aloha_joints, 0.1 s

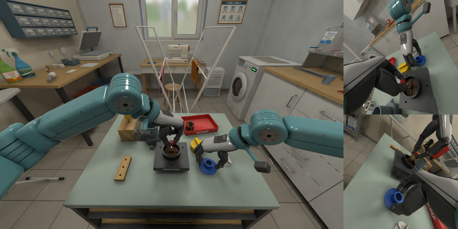R joints 102 56 -94 122 86 -49 1, 457 -134 889, 0 0 -100, 43 90 0, 42, tips 15 18 124, 24 76 125, 6 76 125. L joints 90 26 -65 112 73 -78 22, 477 0 973, 0 0 -100, -51 86 0, 1, tips 15 -35 124, 17 -57 125, 6 -45 63. Torso joints 212. Base. Head 0 35. Camera 197 0 1283, 82 0 -57, 0 -100 0
[1.577, 0.455, -1.127, 1.950, 1.271, -1.365, 0.384, 0.01, 0.015, -0.035, 0.124, 0.017, -0.057, 0.125, 0.006, -0.045, 0.063, 1.776, 0.983, -1.649, 2.132, 1.508, -0.859, 0.025, 0.44, 0.015, 0.018, 0.124, 0.024, 0.076, 0.125, 0.006, 0.076, 0.125, 0.212, 0.000, 0.000, 0.000, -0.001, 0.612]

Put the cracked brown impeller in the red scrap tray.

[1.577, 0.486, -1.110, 1.952, 1.301, -1.366, 0.347, 0.00, 0.020, -0.063, 0.112, 0.022, -0.032, 0.113, 0.006, -0.045, 0.063, 1.806, 0.984, -1.626, 2.136, 1.545, -0.891, 0.027, 0.38, 0.015, 0.023, 0.124, 0.024, 0.071, 0.125, 0.006, 0.071, 0.125, 0.213, 0.000, 0.000, 0.000, -0.001, 0.612]
